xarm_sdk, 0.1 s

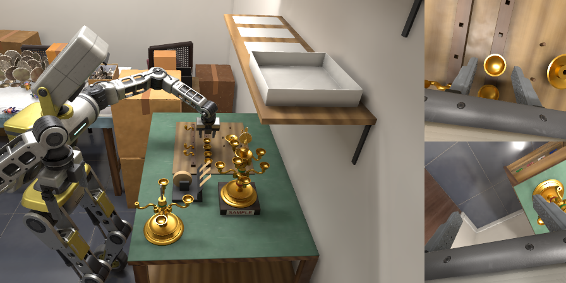R 280 -319 348, 0 0 -100, 0 100 0, 110. L 481 454 72, -9 36 -93, 97 26 0, 53. Base. Camera 735 -818 966, -14 80 -58, 98 21 5
right.set_servo_cartesian([279.7, -319.4, 347.8, 180.0, 0.0, -180.0])
right.set_gripper_position(850)
left.set_servo_cartesian([480.7, 453.8, 71.8, 179.8, -21.8, 105.1])
left.set_gripper_position(409)
base.move(0.0, 0.0, 0.0)

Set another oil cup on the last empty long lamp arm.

left.set_servo_cartesian([481.3, 453.6, 70.1, 179.7, -21.7, 105.1])
